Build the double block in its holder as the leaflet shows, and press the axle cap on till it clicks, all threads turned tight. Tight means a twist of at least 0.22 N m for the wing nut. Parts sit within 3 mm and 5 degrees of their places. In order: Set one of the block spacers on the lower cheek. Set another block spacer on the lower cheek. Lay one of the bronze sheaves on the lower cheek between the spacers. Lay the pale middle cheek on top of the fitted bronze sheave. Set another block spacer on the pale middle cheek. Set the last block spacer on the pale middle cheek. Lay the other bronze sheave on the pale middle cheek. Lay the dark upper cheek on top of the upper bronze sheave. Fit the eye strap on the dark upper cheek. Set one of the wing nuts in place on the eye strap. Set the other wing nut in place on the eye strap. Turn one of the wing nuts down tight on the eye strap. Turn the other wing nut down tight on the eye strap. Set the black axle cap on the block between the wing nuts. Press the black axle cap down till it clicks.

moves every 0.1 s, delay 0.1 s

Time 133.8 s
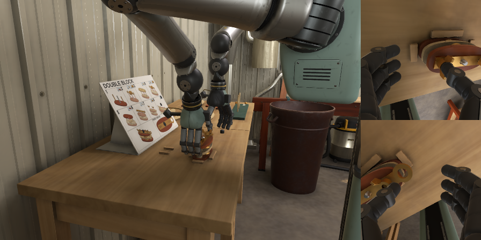C514 R538567493501600501575499566057t500463644i523538647m500538647r477538647e569458547 L515571455510594532531466589060t500540645i523462647m500462646r477462647e478468372

R481500483500499499500t500498501
R475500497t500496501
R479500512t500495501
R489500522t500495500
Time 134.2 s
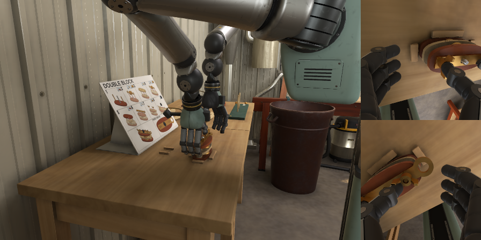C514 R530568490502600501574498567058t500462645i523538647m500538647r477538647e565459543 L514571455510594532531466589061t500541645i523462647m500462646r477462647e478468373

R503500524t500496500
R516500520
R523500507 Lt500491500
R524500493t500503500
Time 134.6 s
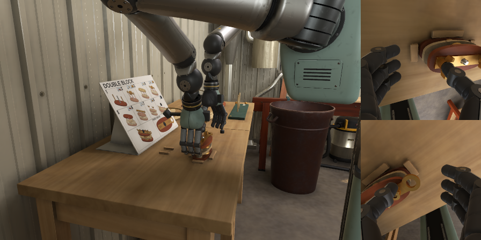C514 R534568498501600501575498567065t500456645i523538647m500538647r477538647e571459549 L515571455511594532531466589060t500540645i523462647m500462646r477462647e478468372

R517500481t500504499
R508501471t500504499
R491500474e480499481
R479500482
